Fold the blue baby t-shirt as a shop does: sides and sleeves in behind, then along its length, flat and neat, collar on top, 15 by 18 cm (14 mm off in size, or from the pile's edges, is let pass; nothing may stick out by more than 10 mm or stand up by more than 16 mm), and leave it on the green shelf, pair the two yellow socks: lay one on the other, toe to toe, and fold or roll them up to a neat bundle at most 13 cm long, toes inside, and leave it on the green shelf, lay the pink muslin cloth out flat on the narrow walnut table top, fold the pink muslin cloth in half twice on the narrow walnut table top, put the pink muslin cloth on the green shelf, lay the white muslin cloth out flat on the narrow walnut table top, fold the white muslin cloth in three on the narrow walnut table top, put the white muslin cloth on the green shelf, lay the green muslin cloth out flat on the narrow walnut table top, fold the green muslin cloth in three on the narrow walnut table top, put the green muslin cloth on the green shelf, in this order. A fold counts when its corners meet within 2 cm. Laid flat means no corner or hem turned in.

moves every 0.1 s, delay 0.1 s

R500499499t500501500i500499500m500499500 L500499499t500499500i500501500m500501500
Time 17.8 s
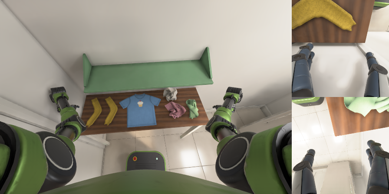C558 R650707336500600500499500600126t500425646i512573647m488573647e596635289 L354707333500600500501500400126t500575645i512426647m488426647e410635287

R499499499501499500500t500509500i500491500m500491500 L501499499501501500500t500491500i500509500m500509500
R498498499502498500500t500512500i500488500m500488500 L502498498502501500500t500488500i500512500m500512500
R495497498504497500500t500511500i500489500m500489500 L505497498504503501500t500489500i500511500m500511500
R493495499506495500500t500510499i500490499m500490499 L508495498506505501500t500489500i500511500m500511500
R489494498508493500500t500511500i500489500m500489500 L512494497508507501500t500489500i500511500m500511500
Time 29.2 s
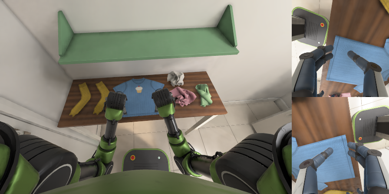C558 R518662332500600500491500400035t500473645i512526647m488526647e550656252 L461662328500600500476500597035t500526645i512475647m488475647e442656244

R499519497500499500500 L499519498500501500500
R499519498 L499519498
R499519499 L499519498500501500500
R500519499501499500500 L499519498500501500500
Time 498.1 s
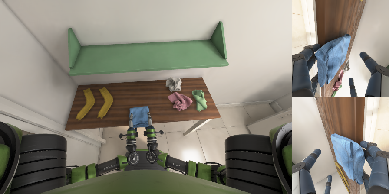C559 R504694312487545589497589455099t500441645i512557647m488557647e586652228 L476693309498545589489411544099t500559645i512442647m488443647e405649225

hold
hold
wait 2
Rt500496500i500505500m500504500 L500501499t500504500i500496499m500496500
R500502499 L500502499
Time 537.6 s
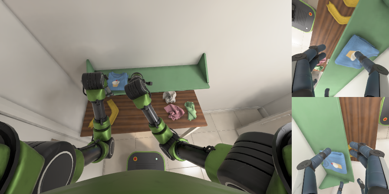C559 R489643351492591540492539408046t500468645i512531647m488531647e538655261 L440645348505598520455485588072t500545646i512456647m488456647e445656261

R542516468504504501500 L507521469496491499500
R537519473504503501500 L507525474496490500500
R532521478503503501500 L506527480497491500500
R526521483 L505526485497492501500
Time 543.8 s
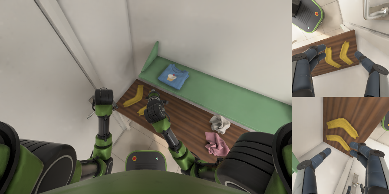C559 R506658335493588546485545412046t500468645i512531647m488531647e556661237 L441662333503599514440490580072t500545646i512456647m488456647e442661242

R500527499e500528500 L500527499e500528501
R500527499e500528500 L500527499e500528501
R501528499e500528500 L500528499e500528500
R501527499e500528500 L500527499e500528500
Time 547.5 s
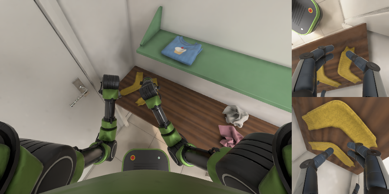C559 R498666368485592536484534407033t500474645i512525647m488525647e544658265 L451665354503600507444496583022t500518643i512479645m488479645e450659266

R485510549495500504500 L508506521497502500500
R486510550493499503500 L507507520497502501500t500505501
R487510551491499503500 L507507518
R487510551490498503500 L506509517499501501500
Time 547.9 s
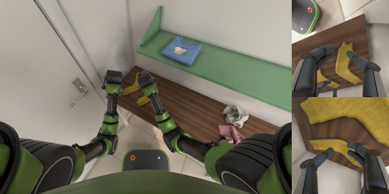C559 R493670384482594529484526405033t500474645i512525647m488525647e538652279 L453667361502600503445498584033t500525645i512476647m488476647e451657272

R488509551489498503500 L506510516499501501500
R488509551489498502500 L506512515499501501500
R489509551489499502500 L506513513499501501500
R490508549490499502500 L505513512499501501500
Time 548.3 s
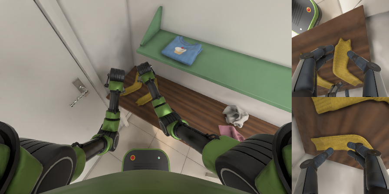C559 R488670402479597515485512402033t500474645i512525647m488525647e532637297 L454667367501600502446499584033t500525645i512475647m488476647e451652275

R492507545491499502500 L504512509
R494506538492499502500 L503510507499500501500
R495504531494499502500 L503508505
R496503522496499501500 L502507503499500500500
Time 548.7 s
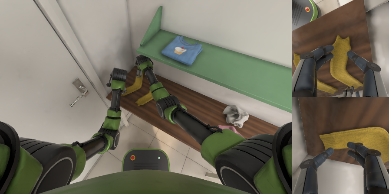C559 R486672413477597506486503401033t500474645i512525647m488525647e529621312 L455671369500600501446500584033t500525645i512475647m488476647e452651276

R498501515497500501500
R499500508 L501502500
hold
R500499500 L501500500
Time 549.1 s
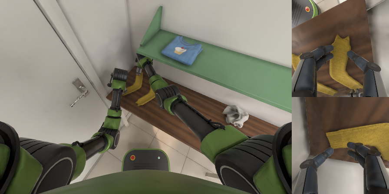C559 R485673418476597503486500401033t500474645i512525647m488525647e527613317 L455672369501600500447500585033t500525645i512475647m488476647e452651276

hold
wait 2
R501500498 L501500499
R501502498 L501502499
R502504497 L501505499
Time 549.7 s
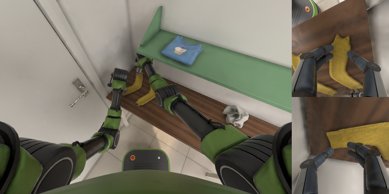C559 R485673418476597503486500401033t500474645i512525647m488525647e527613317 L456672370501600500447500585033t500525645i512475647m488476647e452651276

R502506497 L502508500
R503508496 L502511501
R504510496 L503512501
R504510496 L503513500
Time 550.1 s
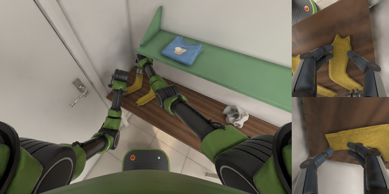C559 R486676417476597503486500401033t500474645i512525647m488525647e528614317 L456676370501600500447500584033t500525645i512475647m488476647e452651276

R503509497 L503511500
R503507497 L502509500
L502506500
R502502498
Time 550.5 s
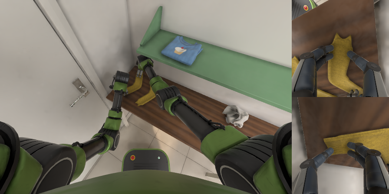C559 R486679416476597503486500401033t500474645i512525647m488525647e528615316 L457679370501600500447500585033t500525645i512475647m488476647e452652275

hold
L500500499
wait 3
R500499496t500504500i500495500m500495500 Lt500496500i500504500m500504500
R500499494t500505500m500494500 Lt500495500i500505500m500505500
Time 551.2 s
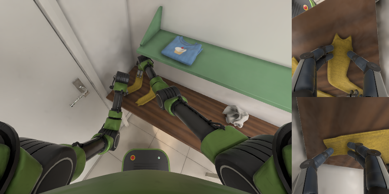C559 R487679416476597503486500401032t500475645i512524647m488524647e528615316 L457679371501600500447500585032t500525645i512476647m488476647e452652275

R500499493t500505500i500495500 Li500505500
R500500493t500505500i500494500m500494500 Lt500495500i500505500m500505500
R500499493t500505500i500495500m500494500 Lt500495500i500505500m500505500
R499499493t500505500i500495500m500494500 Lt500495500i500505500m500505500
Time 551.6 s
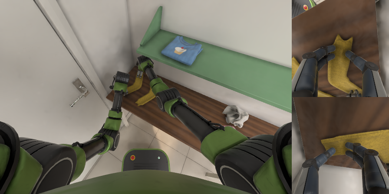C559 R486679415476597503486500401021t500480645i512518647m488518647e529618314 L457679370501600500447500585022t500520645i512481647m488481647e452652275

R499499492t500505500i500495500m500494500 Lt500495500i500505500m500505500
R499500492t500505500i500495500m500494500 Lt500495500i500505500m500505500
R500499493t500505500i500495500m500494500 Lt500495500i500505500m500505500
R500499493t500505500i500495500m500494499 Lt500495500i500505500m500505500
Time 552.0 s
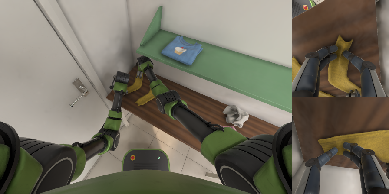C559 R486679413476597504486500401008t500486645i512512647m488511647e529620312 L457679370501600500447500585010t500514645i512487647m488486647e452652275

Rt500505500i500495500m500494499 Lt500495500i500505500m500505500
Rt500505500i500495500m500494500 Lt500495500i500505500m500505500
Rt500505500i500495500m500495500 Lt500495500i500506500m500505500
Rt500505500i500495500m500495500 Lt500495500i500506500m500506500
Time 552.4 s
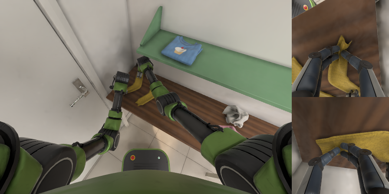C559 R486679412476597503486500401000t500492646i512507647m488505647e529622311 L457679371501600500447500585000t500508646i512492647m488492647e452652275

Rt500505500i500495500m500496500 Lt500495500i500506500m500506500
Rt500502499i500499499m500498499 Li500507499m500507499
Rt500511495i500492496m500491496 Lt500493497i500506497m500506497
Rt500519489i500485492m500484491 Lt500483491i500514493m500514493
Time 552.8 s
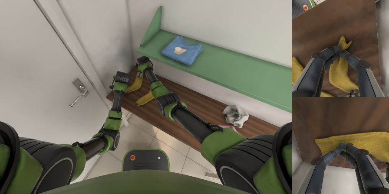C559 R486679412476597503486500401000t500495646i512504647m488503647e529622312 L457679371501600500447500585000t500508647i512494648m488494648e452652275

Rt500524485i500481490m500480489 Lt500475486i500520490m500520490
Rt500522487 Lt500473484i500522489m500522489
Ri500483491 Lt500474485i500521489
Rt500519488
R500498499500501500500t500512493i500491495m500490494
R500497499500503500500t500492499i500508499m500508499
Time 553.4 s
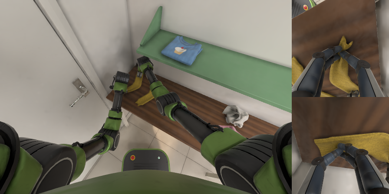C559 R486679412476597503486500401000t500499644i512502646m488501646e529622312 L457679371501600500447500585000t500506646i512496647m488495648e452652275

R500495498500506501500t500479501i500523501m500519501
R501493498500509501500t500474502i500521501m500524501
R501491498500513502500i500521501
R501490498500516502500i500511500m500513500
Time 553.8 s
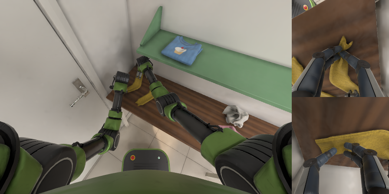C559 R486677411475597506476500403032t500474646i512524646m488523647e528622311 L457679371501600500447500585000t500506646i512496647m488495648e452652275

R500490498501520503500i500506500
R500492498501523502500
R500494498502524502500
R500496498502525502500
